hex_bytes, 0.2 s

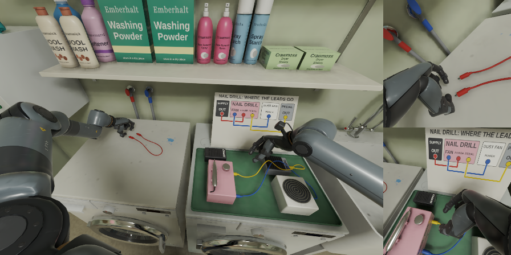R 251 465 356, -55 81 -19, 19 35 92, 16, tips 17 24 124, 26 69 125, 6 44 75, -13 41 67. L -387 600 636, 3 100 4, -31 4 -95, 14, tips 17 -25 108, 26 -68 109, 6 -44 75, -13 -40 67. Base. Camera 627, 0 66 75, 100 0 0

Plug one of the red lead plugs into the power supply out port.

800800800800800800D4980080080080080080080080080080080080082581E8268007FD7ABD99800800800800800800800800800800800800800800800
